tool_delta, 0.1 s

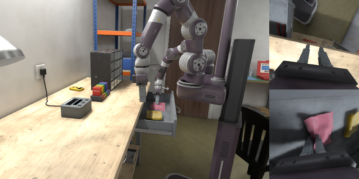R 214 539 1508, -7 88 -47, -14 -47 -87, 14. L 51 277 843, 8 100 -1, -11 0 -99, 32. Base. Camera 562, 1 27 96, 100 -4 0

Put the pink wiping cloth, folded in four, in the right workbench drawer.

R500500500500500500509 L500500500500500500500 B500500500
